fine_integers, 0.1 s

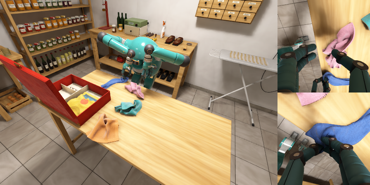R 411 35 39, 18 -17 -97, 69 -68 24, 0, tips 0 -9 146, 12 2 147, -12 3 147. L 443 273 139, -1 -1 -100, 99 -17 -1, 35, tips 0 27 145, 12 -25 147, -12 -26 147. Base. Camera 1271 660 714, -68 -37 -63, -51 86 5
41135,3511,3878,26876,11198,1442,0,0,-923,14575,1152,190,14683,-1151,306,14733,44317,27280,13946,24020,20238,-148,3479,0,2662,14521,1151,-2504,14689,-1151,-2551,14670,0,0,0

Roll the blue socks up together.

41247,3367,4165,27442,11365,1080,60,0,1330,13325,1152,-1526,13733,-1152,-1529,13677,44317,27280,13949,24021,20239,-145,3457,0,2694,14522,1152,-2478,14686,-1152,-2561,14665,20,-1,0
